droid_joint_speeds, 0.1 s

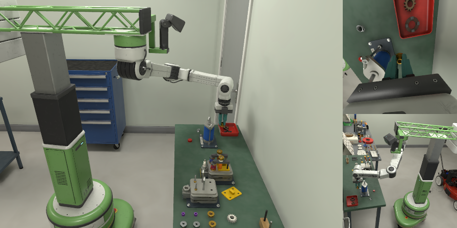R joints -75 73 94 84 -73 -84 72, 774 249 118, 0 0 -100, 99 14 0, 15. Torso joints 557. Base. Camera 694 -1088 807, -15 89 -44, 99 17 0

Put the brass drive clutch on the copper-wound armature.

[-0.28, 0.18, -0.13, 0.65, -0.15, -0.29, -0.31, 1.00, 0.002, 0.000, 0.000, 0.00]
